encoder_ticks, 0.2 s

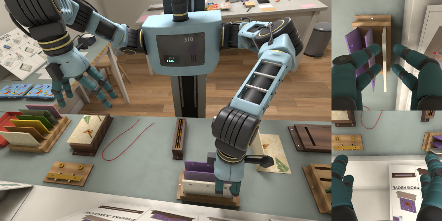R joints 137 21 -124 58 133 -103 -61, 530 -190 366, 0 0 -100, 0 100 0, 112, tips 19 -66 131, 19 66 131, -19 66 131, -19 -66 131. L joints 112 17 -125 56 -56 80 29, 604 166 143, 0 0 -100, 100 -1 0, 17, tips 19 17 131, 19 -17 131, -19 -17 131, -19 17 131. Torso joints 630. Base. Camera 850 112 643, -70 -22 -68, -17 98 -13
3610,2286,640,2709,3562,875,1353,112,19,-66,131,19,66,131,-19,66,131,-19,-66,131,3319,2239,621,2680,1409,2958,2374,17,19,17,131,19,-17,131,-19,-17,131,-19,17,131,630,0,0,2048

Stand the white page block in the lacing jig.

3610,2286,640,2708,3562,875,1352,112,19,-66,131,19,66,131,-19,66,131,-19,-66,131,3298,2264,630,2715,1379,2933,2395,18,19,17,131,19,-17,131,-19,-17,131,-19,16,131,629,0,0,2048
